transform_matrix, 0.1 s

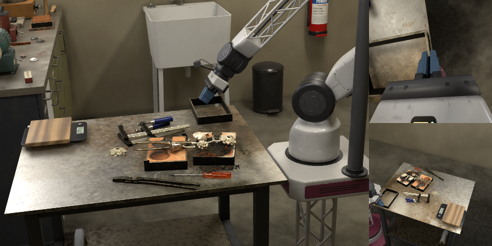R 402 -162 40, 61 -2 -79, -1 -100 1, 5. Camera 768 1829 752, -13 -92 -37, -99 16 -5
matrix: 0.795 -0.007 0.607 0.402 0.003 -1.000 -0.016 -0.162 0.607 0.015 -0.795 0.040; gripper: 0.005

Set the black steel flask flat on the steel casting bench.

matrix: 0.793 -0.010 0.609 0.404 -0.011 -1.000 -0.003 -0.160 0.609 -0.004 -0.794 0.066; gripper: 0.000
